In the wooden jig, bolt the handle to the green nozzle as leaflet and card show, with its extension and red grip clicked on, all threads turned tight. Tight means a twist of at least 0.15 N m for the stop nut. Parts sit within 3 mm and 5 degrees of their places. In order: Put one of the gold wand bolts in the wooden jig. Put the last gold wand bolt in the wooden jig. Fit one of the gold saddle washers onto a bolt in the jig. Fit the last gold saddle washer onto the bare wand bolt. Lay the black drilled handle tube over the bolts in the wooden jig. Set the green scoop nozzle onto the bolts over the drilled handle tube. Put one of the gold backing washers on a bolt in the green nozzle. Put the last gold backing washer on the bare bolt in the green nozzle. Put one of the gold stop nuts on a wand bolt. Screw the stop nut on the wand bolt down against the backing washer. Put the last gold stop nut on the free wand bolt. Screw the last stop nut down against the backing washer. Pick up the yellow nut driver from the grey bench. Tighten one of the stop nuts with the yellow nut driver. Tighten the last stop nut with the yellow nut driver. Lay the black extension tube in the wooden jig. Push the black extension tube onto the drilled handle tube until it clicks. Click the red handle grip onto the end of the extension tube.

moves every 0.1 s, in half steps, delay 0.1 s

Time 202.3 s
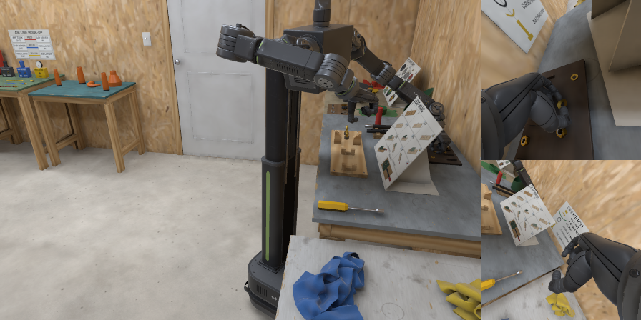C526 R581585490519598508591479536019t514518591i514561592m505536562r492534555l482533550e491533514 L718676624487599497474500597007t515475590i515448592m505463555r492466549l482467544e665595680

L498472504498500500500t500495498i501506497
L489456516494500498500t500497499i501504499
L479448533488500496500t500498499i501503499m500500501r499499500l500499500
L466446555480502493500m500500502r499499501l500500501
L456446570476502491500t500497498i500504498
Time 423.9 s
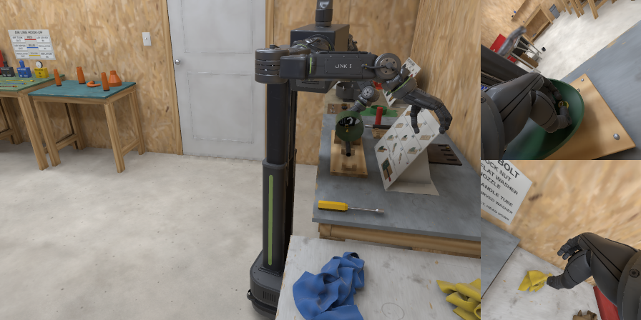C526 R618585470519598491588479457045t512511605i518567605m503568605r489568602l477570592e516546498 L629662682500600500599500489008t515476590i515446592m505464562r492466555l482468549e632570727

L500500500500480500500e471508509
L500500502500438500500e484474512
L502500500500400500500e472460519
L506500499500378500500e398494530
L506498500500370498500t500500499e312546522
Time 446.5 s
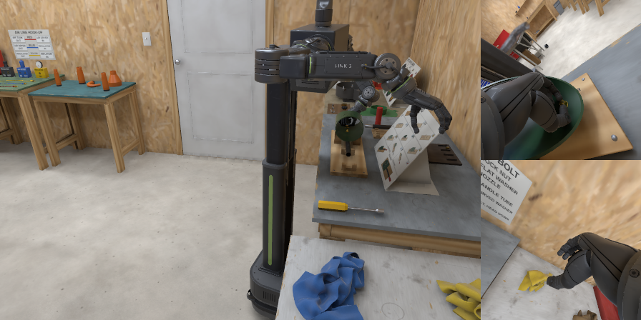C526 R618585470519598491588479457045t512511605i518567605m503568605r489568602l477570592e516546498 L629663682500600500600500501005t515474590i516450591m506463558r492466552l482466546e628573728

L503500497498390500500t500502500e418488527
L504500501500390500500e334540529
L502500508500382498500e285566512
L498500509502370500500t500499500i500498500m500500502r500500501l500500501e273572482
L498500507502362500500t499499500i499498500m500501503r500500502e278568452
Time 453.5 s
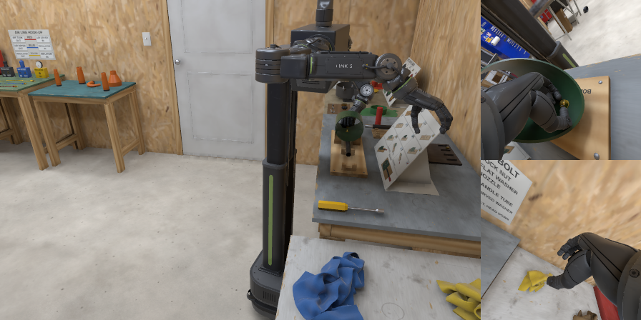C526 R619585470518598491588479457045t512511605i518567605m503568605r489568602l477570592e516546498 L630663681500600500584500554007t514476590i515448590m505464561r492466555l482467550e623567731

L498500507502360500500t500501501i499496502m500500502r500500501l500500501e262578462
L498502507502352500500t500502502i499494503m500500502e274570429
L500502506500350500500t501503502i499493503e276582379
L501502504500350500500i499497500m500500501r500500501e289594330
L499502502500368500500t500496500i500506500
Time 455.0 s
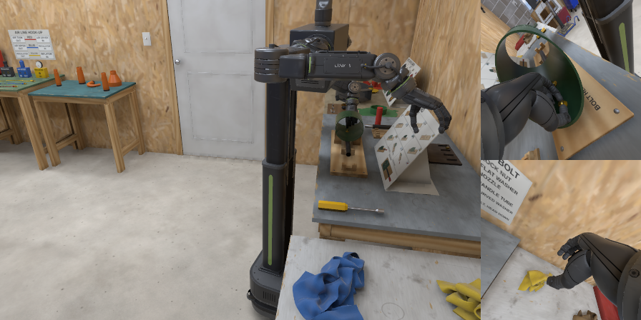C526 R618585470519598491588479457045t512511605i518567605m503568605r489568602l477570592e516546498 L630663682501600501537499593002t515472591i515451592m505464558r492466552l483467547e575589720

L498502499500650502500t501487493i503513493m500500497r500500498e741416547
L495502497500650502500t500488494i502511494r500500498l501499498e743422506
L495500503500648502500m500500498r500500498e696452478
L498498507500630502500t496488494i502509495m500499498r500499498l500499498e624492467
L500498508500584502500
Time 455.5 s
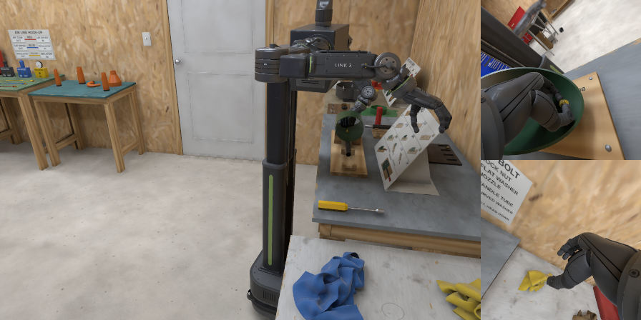C526 R618585470518598490588479457045t512511605i518567605m503568605r489568602l477570592e516546498 L629664681500600500600500509003t520474591i516452592m505464554r492466549l483466544e623572729

L499500504500540500500t494490495e500524492
L498500500500510498500t497495497i501505497e477524499
L498500499500494498500t501500500i500501500m500500501
L499502496500470500500t502502500i500499500r500500501l500500501e480498509
L499502494500428500500t502503500i500498500e485472514
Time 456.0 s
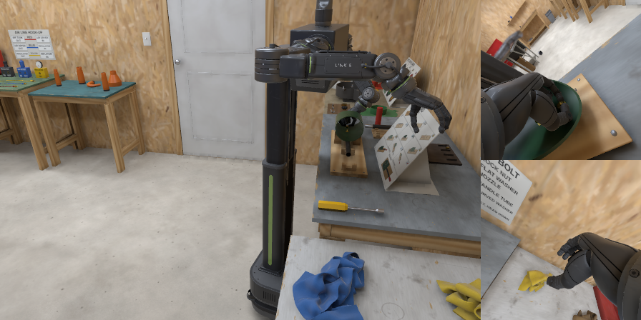C526 R618585470519598491588479457045t512511605i518567605m503568605r489568602l477570592e516546498 L629663682500600500599500485002t519472590i517452592m505463553r492465548l482466543e627575727

L499502496500390500500t501504500i499497500e463460524
L501500498500368500500t500504500i499496500e402484529
L504500501500360498500i499496500e325530519
L503498505500358498500e275568490
L500500508501356498500t497499500i499498500m500501504r500501502l500500501e262578456
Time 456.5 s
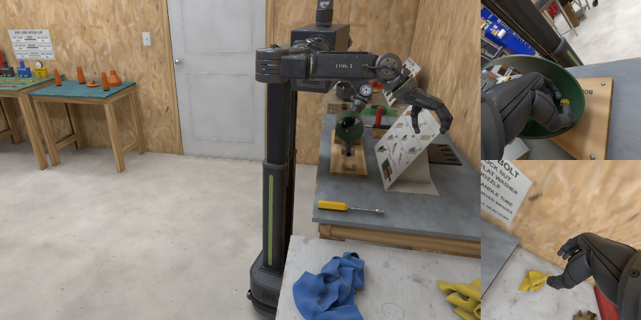C526 R618585470518598491588479457045t512511605i518567605m503568605r489568602l477570592e516546498 L630664681499600500578501563009t520477590i516447592m505463554r492465549l482466544e613573732

L498500507502358500500t496499500m500501506r500502503l500500503e271582417
L499500504500358500500t496499500m500501506r500501505e286584378
L500500502500358500500t497499500m500500504l500500503e309580348
L500502502500376500500t498496500i501505500m500499503r500499504l500501503e353558355
L498502500500422500500t499495500
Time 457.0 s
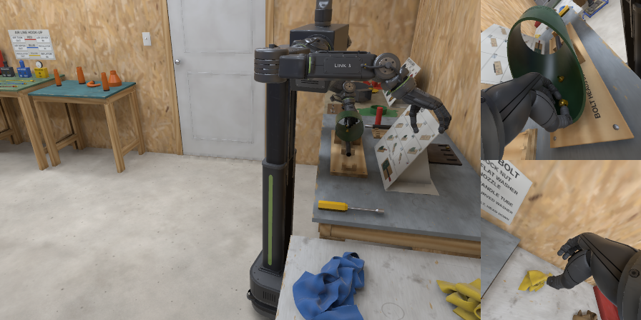C526 R618585470519598491588479457045t512511605i518567605m503568605r489568602l477570592e516546498 L630663682500600500484500599008t516475590i515446592m505464561r492467554l482466548e566590715

L500502500500468500500i500505500
L502502500500498500500i500501500
L502502501500526500500t500495497i501507496m500500499r500500499
L502502500500568500500t502486492i504515490m500500497r500500497l501500498
L501502498500606500500t503480487i505521484e602480594
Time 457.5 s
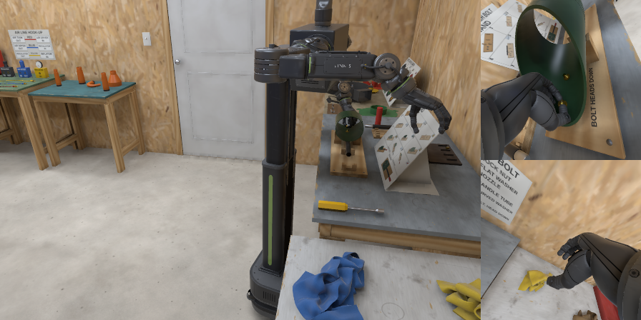C526 R618585470519598491588479457045t512511605i518567605m503568605r489568602l477570592e516546498 L630663682500600500470500595003t515472590i515450592m505463562r492466555l482467550e557593705

L500500498500630500500t502482488i504519486m500500497e644460617
L500502498500640500500t500481489i504518488m500500497r499500498l500500498e678436620
L498502499500642500500t499483490i504517489r499500498e700424601
L496502499500642502500t497484491i504516490m500500497r500500498l500500498e720418571
L496502501499642502500t495486492i503515491r500500498l501499498e733418535
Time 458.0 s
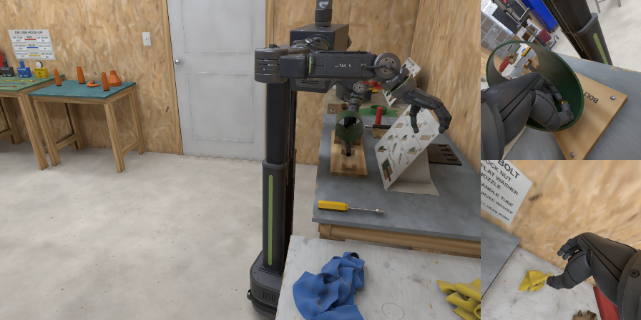C526 R618585470519598491588479457045t512511605i518567605m503568605r489568602l477570592e516546498 L630663681501600500561499579003t520472590i515451592m506463557r491466552l482467547e587584727

L498502499499642502500t495488494i503512493m500500498r500500498e728430499
L500500500500640502500t493492496i501508495m500500498r500500498l500499498e683460475
L503498503502622500500t494495498i501505497m500500498r500499498e615494467
L505498503502580500500t493501501i501502499m500499498l500500498e542518479
Lt493504501i500501499l500499499e496526493
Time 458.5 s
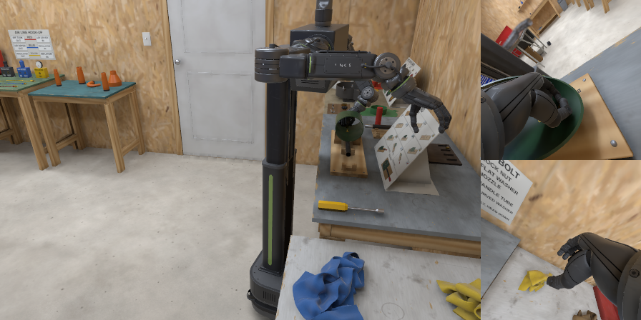C526 R618585470519598491588479457045t512511605i518567605m503568605r489568602l477570592e516546498 L629664682500600500600500492000t521464587i516455590m506463554r492466549l482466544e629572728

L503500497498510500500t495506502e477526499
L503502495498492499500t495507502i499498500m500501503r500500502l500500501
L504500493500468498500t495509503i499493501m500500506r500501505l501501504e481500507
L504500491500428500500t495510504i499491502m500501508l501502506
L504500491500390500500t495511504i499492502e463460524
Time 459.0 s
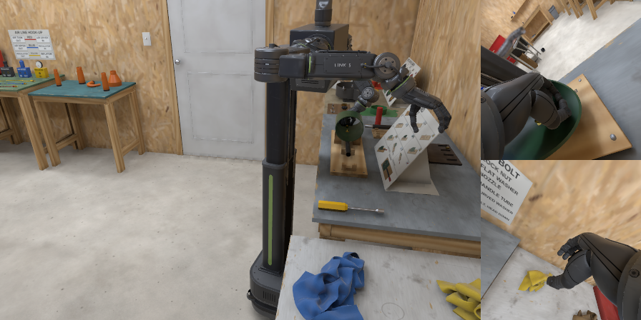C526 R618585470519598491588479457045t512511605i518567605m503568605r489568602l477570592e516546498 L629663683500600500600500493000t520467587i516452590m506463557r492466551l482466546e627574728

L504502491500368500500t493510504i499493502m500500504r500500502l500501503e393498527
L503502495500360498500t493507502r500500502e319542516
L501500504501356498500t497501500l500500501e273566493
L500500508502356500500i500501500e264578456
L500500508502356500500t501498499e273580418
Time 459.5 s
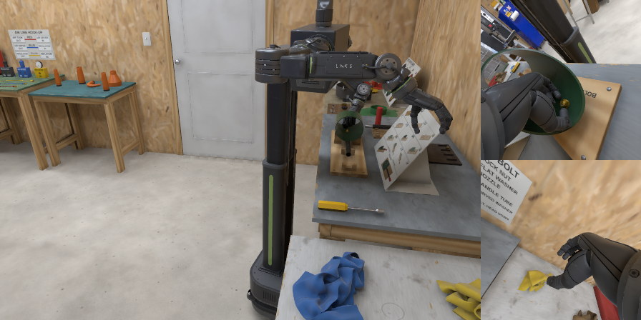C526 R618585470519598491588479457045t512511605i518567605m503568605r489568602l477570592e516546498 L630664681500600500563500577012t513477591i514444592m506463562r492467555l482467550e603576731

L501500506500356500500t502498500e287582380
L501500504500356500500i500501499e308578350
L499500502500374500500t501497500i501505499
L499502502500420500500t500497500
L499502502502466500500t500497500i500505500
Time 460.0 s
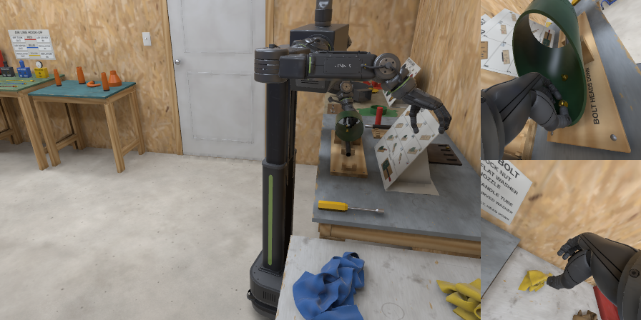C526 R618585470519598491588479457045t512511605i518567605m503568605r489568602l477570592e516546498 L630663682500600500470500595007t514474591i515448591m506463562r492466555l482467550e560592709

L500502502500496500500t500501500i500501500
L502502501500524500500t501496498i501504498e518502514
L500502502500566500500t502486492i503513492m500500498r500499498l500500498
L500500500500606500500t503478486i504520485m500500497r500500497
L500500500500630500500e646460616
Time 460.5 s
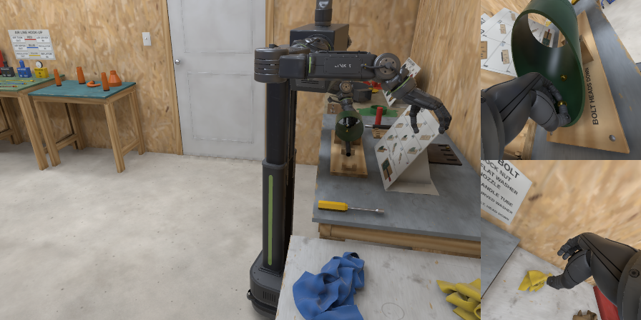C526 R618585470519598491588479457045t512511605i518567605m503568605r489568602l477570592e516546498 L630664682500600500484500599003t515472590i515451591m506463561r492466554l482467549e560593707

L500500500500640500500t502479487i505520486m500500497r500500498l501500498e678438620
L498500500500642502500t500480488i504519487r500500498e708418607
L498502500500642502500t497482489i504518488m500500497r500500498l501500498e720418573
L498502500499642502500t496484491i504516490r500500498l500500498e733420535
L500502498499642502500t495488493i503512492m500500497r500500498e732428498
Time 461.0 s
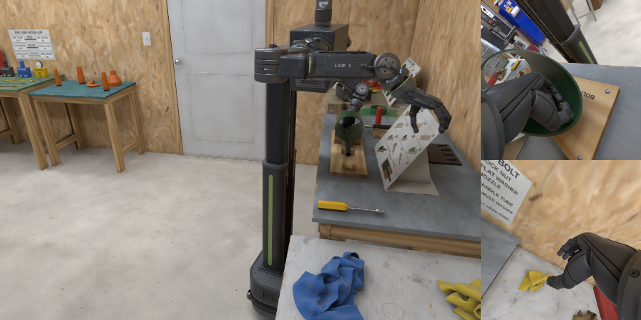C526 R618585470519598491588479457045t512511605i518567605m503568605r489568602l477570592e516546498 L629664682500600501576499565000t520467587i516455590m506463557r492466551l483467546e596580730

L504500501500642502500t496495499i502508497r500500498l500500498e686458476
L508500506502620501500t495497500i501505499e620488470
L510500506t494502502i500500501m500500502r500500501l500500501e559500479
L509500502500524500500t495510504i499493502m500501504r500500503l500500503e526498489
Lt494514505i498490503m499500505r499500506l500500505
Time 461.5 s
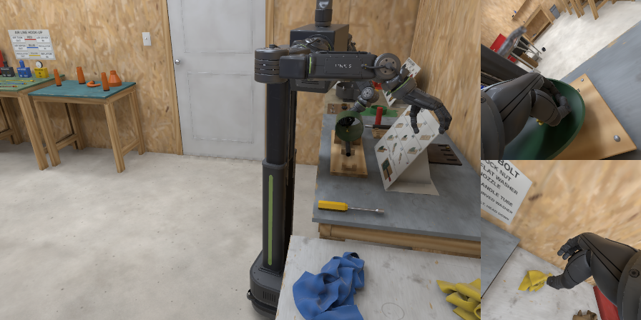C526 R618585470519598491588479457045t512511605i518567605m503568605r489568602l477570592e516546498 L628663682500600501599500488000t522462587i516456589m506463555r492467549l482467545e631572727

L508502500t493516505i498489503m499500505r499499504l500500504
Lt492519505i498488504m500500504r500499503
Lt490521505i498487504r500500502
Lt490521504i498488503l500500501
Lt493514503i499493502m500500501
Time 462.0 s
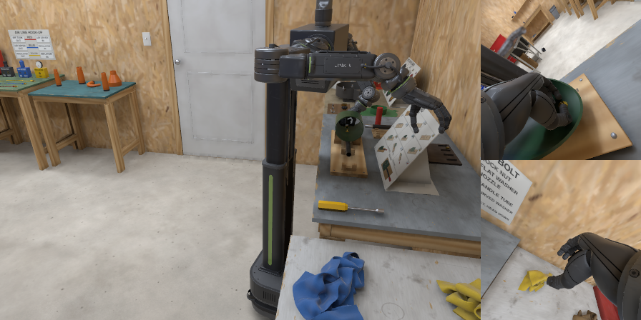C526 R618585470519598491588479457045t512511605i518567605m503568605r489568602l477570592e516546498 L630663682499600500599501489007t515475589i515446591m506464562r492466555l482467550e633570727

Lt498505501i499497501
Lt500502501i500499501e482520502
L500508498500496500500t501500500i500500501e470526505
L500508498500462500500t501498500e470504512
L500508498500418500500t501497499i501504499m500500499r500500499l500500499e487462516
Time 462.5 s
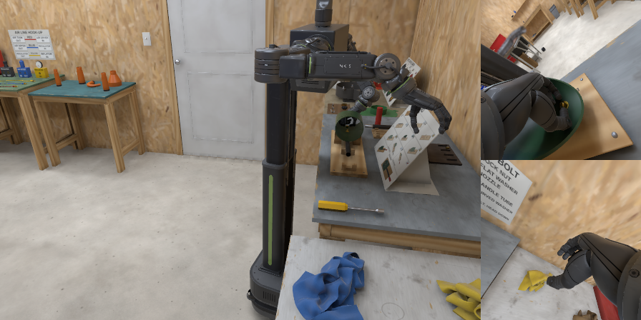C526 R618585470519598491588479457045t512511605i518567605m503568605r489568602l477570592e516546498 L629663682500600500600500490010t514477590i515447591m505464562r492466556l482467550e631571727

L501508496498386500500t502490496i502510495m500500497r500500498l501500498e478452520
L505506497498376499500t502488495i502512494r500500497e414488528
L504502501500372498500t501500501i499495502m500500501r500500501l500500501e328534529
L501502506500366500500t500501502i498492503e267572509
L498502509500362500500t500502502i498492503e257580474
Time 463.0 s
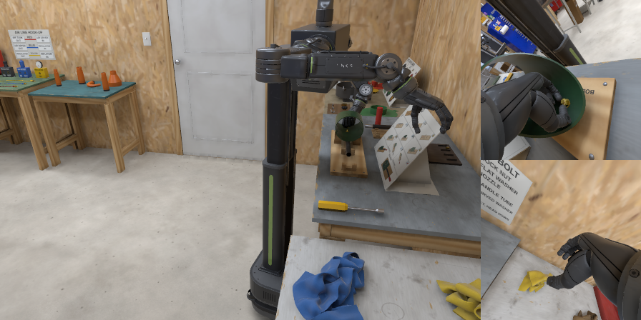C526 R619585470518598491588479457045t512511605i518567605m503568605r489568602l477570592e516546498 L631664680500600499575500566004t514474589i515450590m506464561r492467554l482467549e618568732

L498502507500360500500i499497501e266578439
L501502506500358500500t500501501e272586394
L501502504500358500500i500501500e285594348
L500502502500384500500t500499500i501505500e335580350
Lt500499499i501505500e407552393
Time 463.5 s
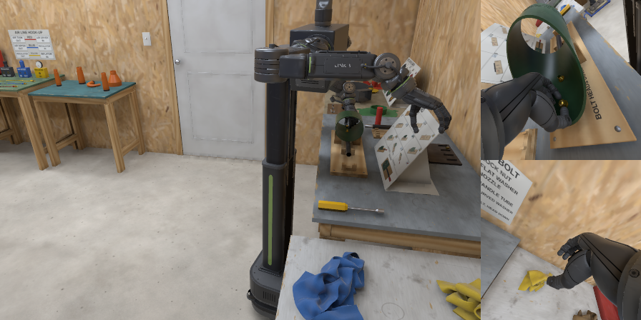C526 R618585470519598491588479457045t512511605i518567605m503568605r489568602l477570592e516546498 L631664682500600499483501599009t514476592i514445592m506464562r492466556l482467550e569586718

L499502502502476500500t500500499i501505500e464528445
L500502502500500500500t501494497i501505497m500500499r500500499l501500499e492518475
L502502501500532500500t502484492i502511492m500500498r500500498l501500498e521512509
L502500500500574500500t503477486i504517486m500500497r500500497e566494560
L501500498502612500500t503476485i504519485m500500497l501500498e614474601
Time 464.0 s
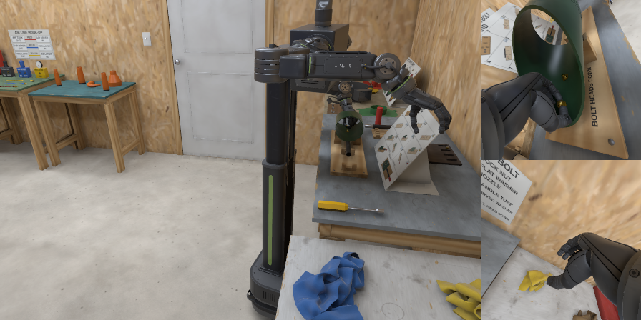C526 R618585470519598491588479457045t512511605i518567605m503568605r489568602l477570592e516546498 L630664682500600500475500597005t515474590i515451591m506464561r492466554l482467549e558594705

L501500498500632500500t503475485i505520485m500500497r500500498l501500498e657448624
L500500498500638502500t501476485m500500497r500500498e686430619
L498500499500640502500t499477486i504518488r500500498l500500498e708418597
L496500499500640502500t497480487i504516489m500500497r500500498l500500498e722418562
L497502497500640500500t495482489i503514490r500500498e733418526
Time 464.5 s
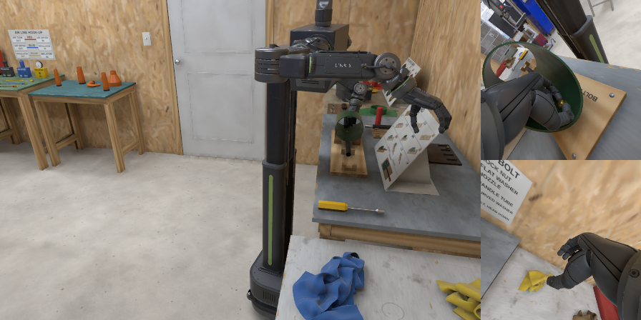C526 R618585470519598491588479457045t512511605i518567605m503568605r489568602l477570592e516546498 L630664681501600500565499576003t521473591i515451591m506463557r492467551l483467546e589583727

L497502497500640500500t494485491i503512492m500500498r500500498l500500498e716436491
L498500500500640502500t491490494i501507496m500500498r500500498e660474473
L501500504502610501500t497496498i501503499m500500499r500500499e596500470
L505500503502560500500t497502500i500499500m500500501r500500501l500500501
L504504499500518498500t499505502
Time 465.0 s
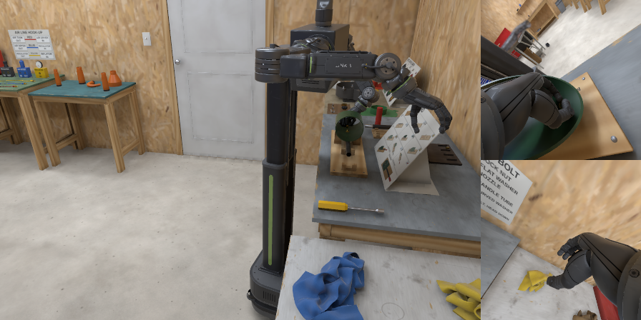C526 R618585470518598491588479457045t512511605i518567605m503568605r489568602l477570592e516546498 L629664682500600500600500491000t524468588i515452591m506463554r492467549l482467544e629572728

Lt498506502i500499499
L502504500t498506501i500498499
Lt499505501i499497500
hold
Lt500505501
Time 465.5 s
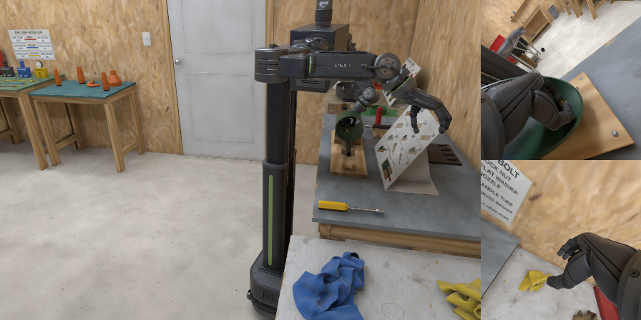C526 R618585470519598491588479457045t512511605i518567605m503568605r489568602l477570592e516546498 L629664681500600500599500488003t523473589i515451589m506463555r492467550l482467545e631572727

L502504500500498500500t500506501i500497501
Li499496501
L500504500t500506502
Lt500507502e482516502
L502504501498480500500i499495502e471510509
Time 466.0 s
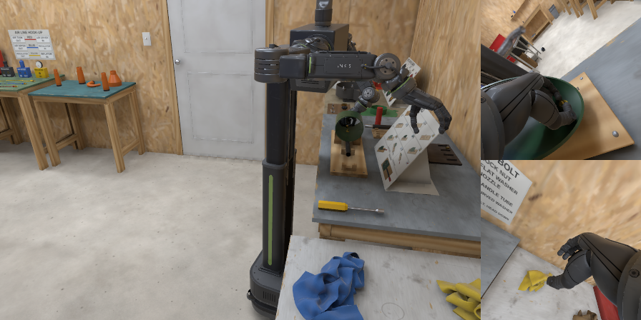C526 R618585470519598491588479457045t512511605i518567605m503568605r489568602l477570592e516546498 L629663681500600500599500489005t523475589i515450589m506463555r492467550l482467545e631572727

L501504504498438500500t499507502e475478516
L503506503498396500500t492505502i499494503m500500507r500499506l500500505e476454520
L504506501500372500500t492501500i500498501r500499505e413482530
L507504502500364500500t494494498i500504499m500500504r500499503l500500502e327536525
L506502507500362500500t498489496i501510496m500500498r500500498l501499498e259580500
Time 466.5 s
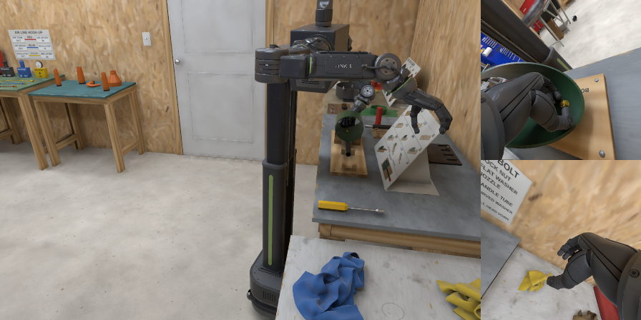C526 R618585470519598491588479457045t512511605i518567605m503568605r489568602l477570592e516546498 L630664680500600500589500545010t516478590i515447591m506464561r492466555l482467550e625568730

L500500510500360500500t500488495i502511494e255584466
L498498509500360500500t500502501i499495502m499500502r500500502l500500501e273576433
L500500506500362500500t501503502i499494502m500500502r500500502e286582393
L500500506500362500500t503503502i499493503m500500502e298588351
L499500504500384500500t501497499i500504499e345570359
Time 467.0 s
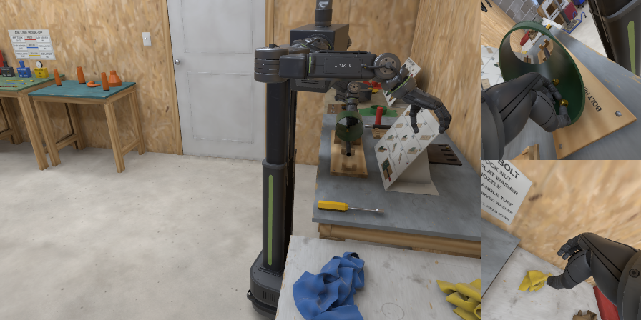C526 R618585470519598491588479457045t512511605i518567605m503568605r489568602l477570592e516546498 L631664682500600499510501600007t514475590i515446591m505464561r492466555l482467549e577584723

Lt500495498i501508498r500500499l500500499
L499502502500472500500t500499500i500502500m500500501r500500501l500500501
L500502502500498500500i500501501
L500502502500526500500t501497499i501503499r499500500l501500500
L500502500502568500500m500499499
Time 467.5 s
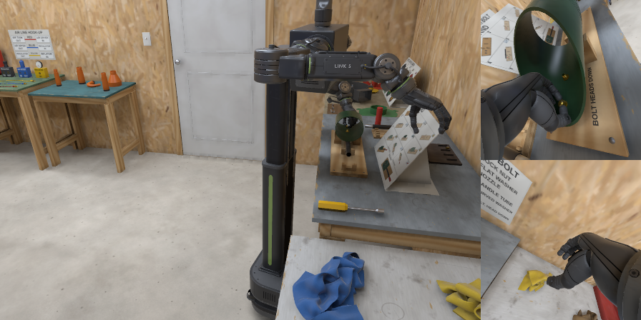C526 R618585470519598491588479457045t512511605i518567605m503568605r489568602l477570592e516546498 L630664682500600500472501596005t515474590i515449592m506464562r492466555l482467550e558593706

L500500500502604500500t501495498i501505497r500500498l500500498e607476589
L500500500500626500500t500495499m500500498r500500498e649454609
L500500500500634502500t500494498i501505498m500500498r500500498l500500498e682434609
L500500500500636502500t499492497i501506498m500500497r500499498e704422591
L500502500500636502500i501507497e717420561
